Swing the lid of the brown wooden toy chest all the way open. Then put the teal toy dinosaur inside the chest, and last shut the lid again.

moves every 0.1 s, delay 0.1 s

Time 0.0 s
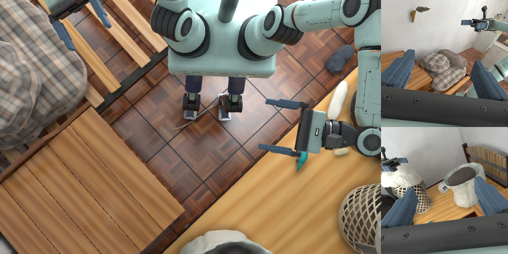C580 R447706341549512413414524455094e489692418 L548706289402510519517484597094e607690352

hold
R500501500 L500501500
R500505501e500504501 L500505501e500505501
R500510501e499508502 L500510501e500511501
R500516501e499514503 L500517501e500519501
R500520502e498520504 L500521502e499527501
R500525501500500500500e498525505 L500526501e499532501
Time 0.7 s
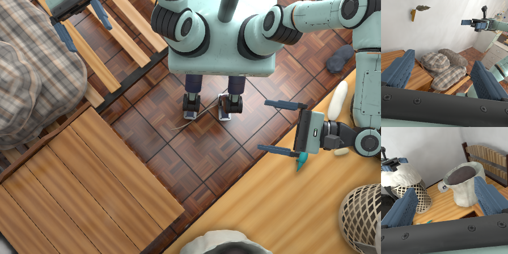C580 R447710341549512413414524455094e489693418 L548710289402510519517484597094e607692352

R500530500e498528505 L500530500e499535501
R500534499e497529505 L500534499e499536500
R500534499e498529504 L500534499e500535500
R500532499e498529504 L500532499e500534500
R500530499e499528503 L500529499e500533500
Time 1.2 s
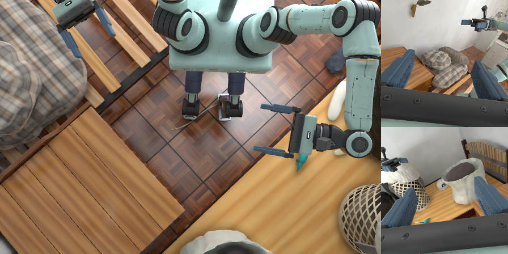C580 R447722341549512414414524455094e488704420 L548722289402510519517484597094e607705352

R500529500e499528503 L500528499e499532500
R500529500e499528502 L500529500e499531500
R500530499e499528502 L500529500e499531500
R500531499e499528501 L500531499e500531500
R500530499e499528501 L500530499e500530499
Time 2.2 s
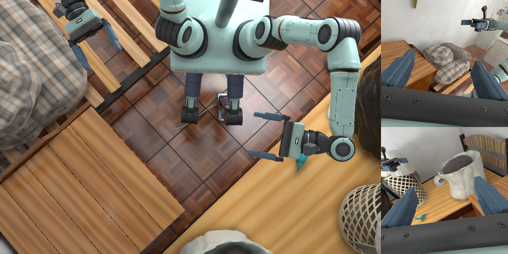C580 R447745341549512413414524455094e487725421 L548745288402510519517484597094e606729352

R500530499e500529499 L500529500e501530500
R500529499e500530498 L500529500e500530500
R500529499e501531498 L500529499e500531499
R500529499e501532497 L500530499e500531499
R500530499e501532497 L500530499e500532499
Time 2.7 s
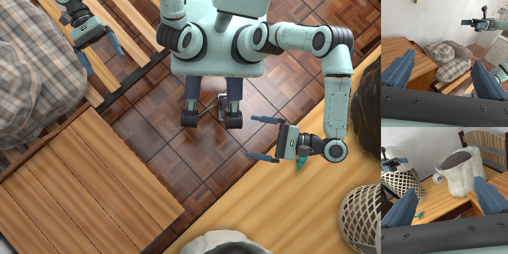C580 R447755341549512413414524455094e487736421 L548755288402510519517485597094e607740352

R500531500e501533497 L500531500e501532499
R500529500e502533497 L500529500e501532500
R500530500e502533497 L500530500e501531500
R500528500e502532497 L500528500e500530500
R500528500e502532497 L500528500e500529500
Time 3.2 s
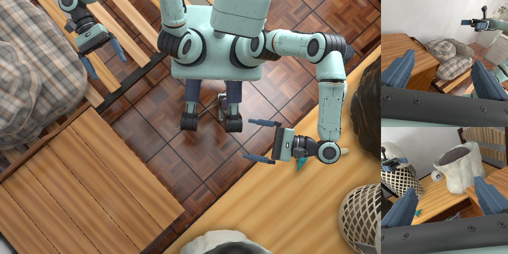C580 R447768340549512413414524455094e487749420 L548768288402510519517485597094e607752352

R500528500e502531497 L500528500e501528500
R500527501e502530497 L500526501e501527501
R500524501e502528497 L500524501e501525501
R500520501e502525498 L500519501e500522501
R500514501e501518499 L500514501e500516501
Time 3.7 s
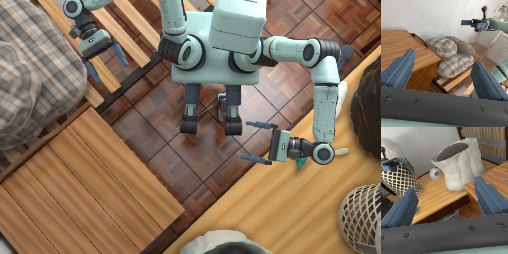C580 R447778341549512413414524455094e488761419 L548778288402510519517484597094e607763352

R500509501 L500509501
hold
hold
hold
hold
L490507499495500496460
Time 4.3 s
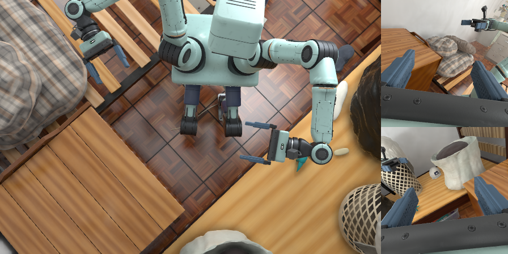C580 R447781341549512413414524455094e488765418 L548781289402510519517485597094e607767352

L478515499489501493460
L461525499484501489460
L449533500480501488480
L441538501478501488500
L437541503476501488500
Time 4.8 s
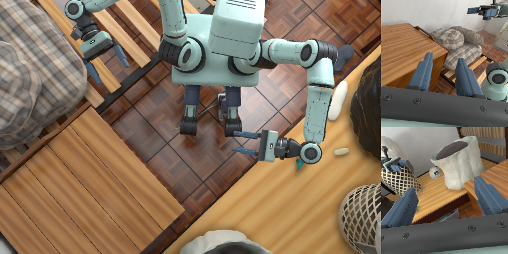C580 R447781341549512413414524455094e488765418 L539787288404521518517496598038e606767352

L435542505476501489500
L435542507476501490500
L435541508476501491500
L435541510476501491500
L435540511475501492500
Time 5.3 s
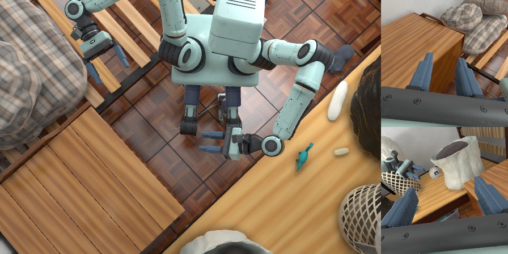C580 R447781341549512413414524455094e488765418 L515802290408538510520524595038e603766350

L435540513475501492500
L436539515475501493500
L436539517475501494500
L437539518475501495500
L437539520475500495500
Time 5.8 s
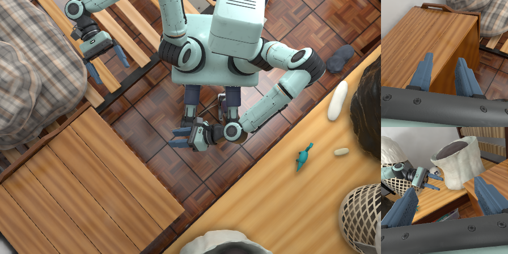C580 R447781341549512413414524455094e488765418 L490817295412548497525551582038e597768343

L438539521474500495500
L438539523474499496500
L439538525474499497500
L440538527474499497500
L441538528473499498500
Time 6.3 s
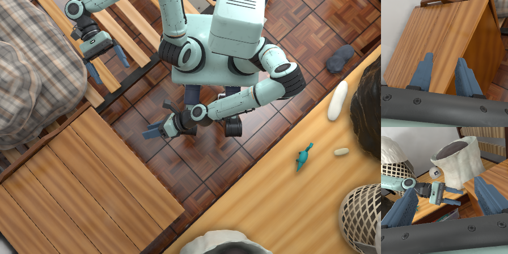C580 R447781341549512413414524455094e488765418 L466832303415549481529574561038e582772333

L443539529473498499500
L446540530473497500500
L449540529474496501500
L457539525476496501500
L466537519479496501500
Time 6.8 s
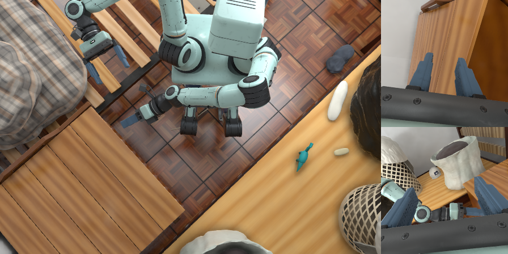C580 R447781341549512413414524455094e488765418 L445847314416541463529590532038e556782327

L479527512485497501500
L489516507
hold
L499502501
hold
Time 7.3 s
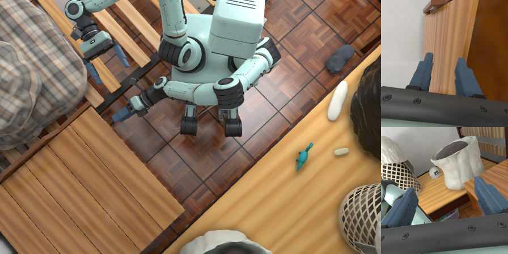C580 R447781341549512413414524455094e488765418 L436856319418531453527595516038e540791329

hold
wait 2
L496516496496500507500
L492530492492499513500
L489542489490499518500
L487540488489500520500
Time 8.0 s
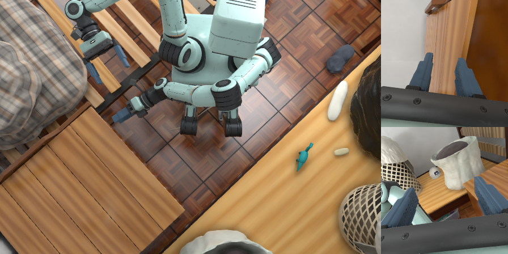C580 R447781341549512413414524455094e488765418 L435860318416526452523597512038e537796327

L487531488490501518500
L486520488492501514500
L487511489
L489504490
L492500492
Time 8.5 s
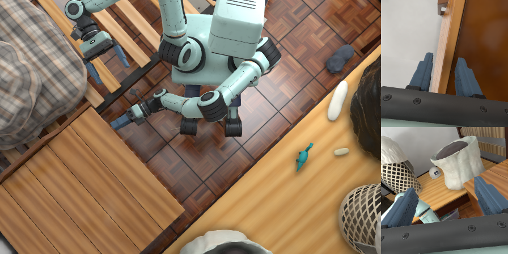C580 R447781341549512413414524455094e488765418 L430871314413502450501600501038e528816323

L495496495
L498491497501500501500
L499486499502500502500
L500481499503500503500
L501475499504500504500
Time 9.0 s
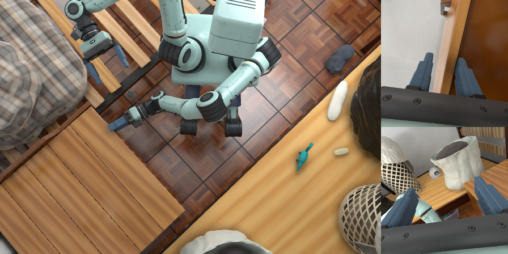C580 R447781341549512413414524455094e488765418 L428870312413500450500600501039e528816323

L502464498505500507500
L503452497506500509500
L504441495507499512500
L506435493508499513500
L508428489509499515505
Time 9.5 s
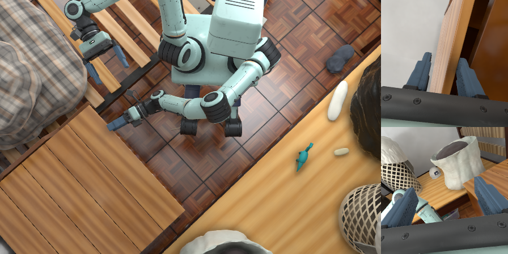C580 R447781341549512413414524455094e488765418 L428862311413502451497600509043e532811321

L509422485510499516500
L511419480511499517500
L513418476511499517500
L515418472512498518500
L518419468512497518500
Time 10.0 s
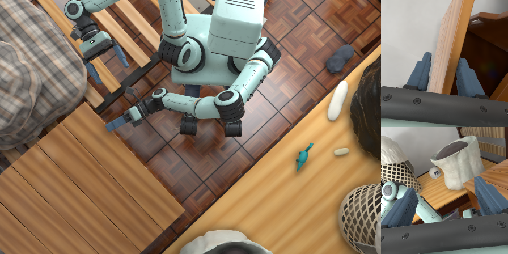C580 R447781341549512413414524455094e488765418 L431839308412498452484596525043e543800320

L520420465512496518500e536473502
L523422463512496518500
L526425461512496518500
L529427458512496518500
L532430456512496518500
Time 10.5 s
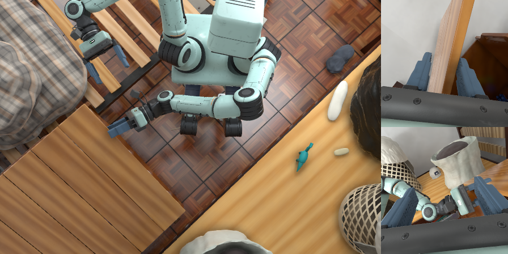C580 R447781341549512413414524455094e488765418 L438815299413493452470586542043e557790319

L534432454512495517500
L537436452512495517500
L539439450513495517500
L541442448513495517500
L543445446513495516500
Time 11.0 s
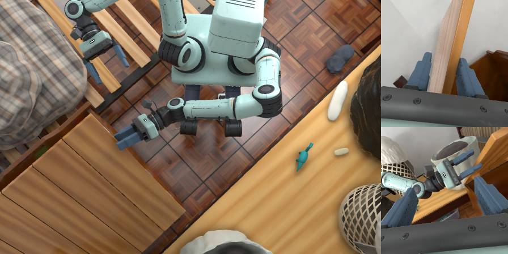C580 R447781341549512413414524455094e488765418 L449794287415486450456571555043e572784320

L545449445513495516500
L546453443513495516500
L548457442513495516500
L549461441514496515500
L550465440514496515500
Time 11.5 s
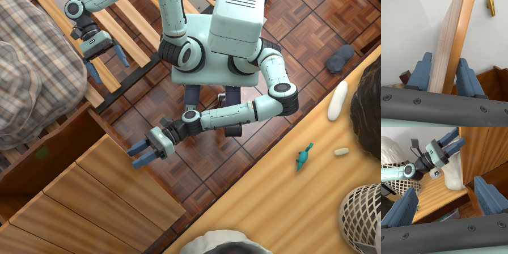C580 R447781341549512413414524455094e488765418 L463777271418481446445552565042e584783321

L552468439514496515500
L553473438514495515500
L554476437514496515500
L554481437514496514500
L554485437514496514500
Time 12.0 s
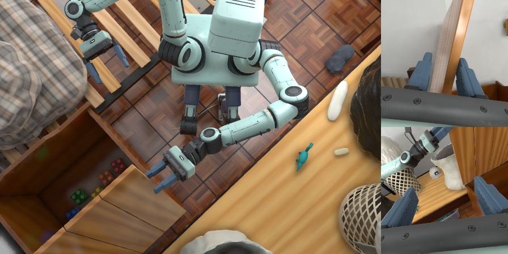C580 R447781341549512413414524455094e488765418 L479766253421477443438531573042e593786319

L555489437515496514500
L554494438515496514500
L552497441514497513500
L547501446512497512500
L540503454510497510500
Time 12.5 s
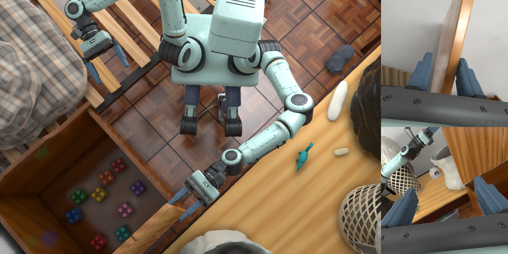C580 R447781341549512413414524455094e488765418 L497761233426475438435507575041e598794314

L530504464508497507500
L514503482504497503500
L499502498500497499500
L493502505
hold
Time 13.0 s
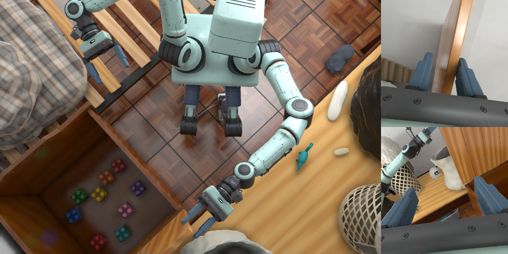C580 R447781341549512413414524455094e488765418 L506761223428474435434496575040e599797312

L495500505499500499500
hold
hold
hold
L513500514500500500530
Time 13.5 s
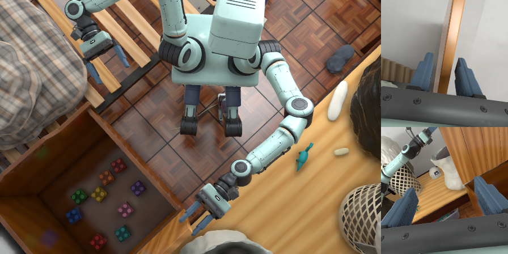C580 R447781341549512413414524455094e488765418 L504762224429475434432498574038e598796313

L527501527500500499500
L542507536502499497500
L549517536506499495500
L548535525511498492500
L545551513514498489500
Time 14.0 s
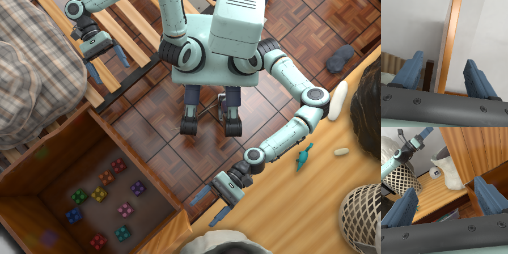C580 R447781341549512413414524455094e488765418 L514763233429477433432498573068e611793320

L542564503517498487500
L542569498517497487500
L542571497518497487500
L543571498517496487500
L544570499518497487500
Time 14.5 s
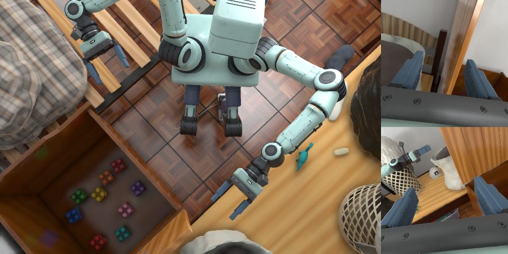C580 R447781341549512413414524455094e488765418 L533788235430505429429494570068e622787333

L545570501517496487500
L546568503518496487500e503490517
L547567506517496487500e502491515
L549566508518496487500
L550565510518497487500
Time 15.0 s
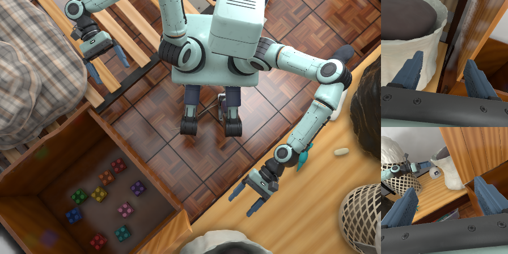C580 R447781341549512413414524455094e488765418 L550814236437532430424492564068e625783340

L551563513518496487500
L552562516517496487500
L553560519517496487500
L555558522517496487500
L555555524518496487500
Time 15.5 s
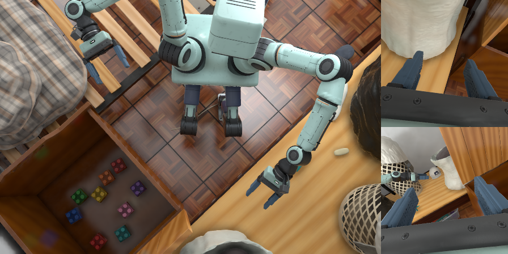C580 R447781341549512413414524455094e488765418 L568836240447555436420491559068e624779344

L556553527518496487500
L557551530518496488500e498497504
L558549533517496488500e500498504
L559546536517496488500e501499504
L559543538517497488500e500498503
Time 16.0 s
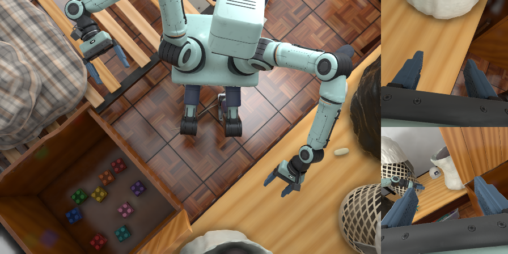C580 R447781341549512413414524455094e488766418 L589857250461576449416492553068e622777346

L559541541517497487500e501499503
L559538543517497488500
L558536545517496488500
L558533547516496489500
L557531549516496489500
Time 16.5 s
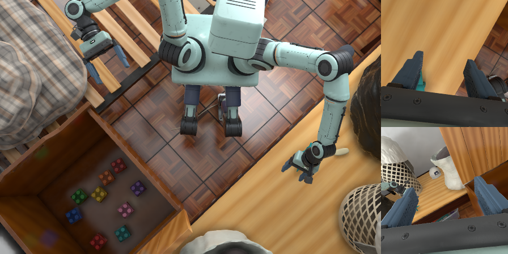C580 R447781341549512413414524455094e488765418 L614874267478592468412495547068e623777347

L555530549515496489500
L548529545514497490500
L538526537513497491500
L524519525
L513511513
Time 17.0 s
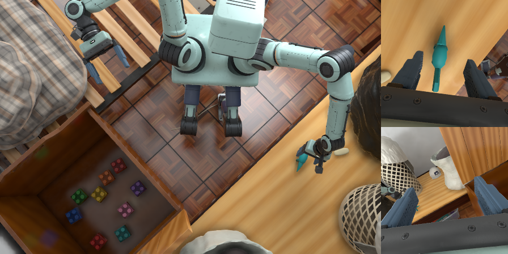C580 R447781341549512413414524455094e488765418 L633885284491598485409499542068e624778348

hold
hold
hold
hold
L499516498
L498532495
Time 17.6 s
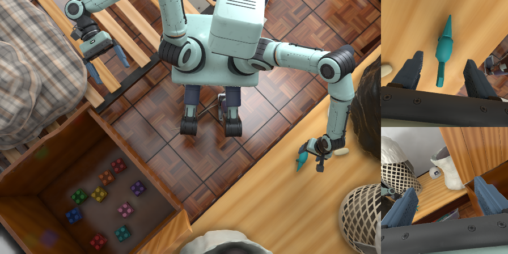C580 R447781341549512413414524455094e488765418 L635887286493599488409499542068e625779347

L497544494e522528484
L497545493e521530483
L498538495
L498530496
L499519498
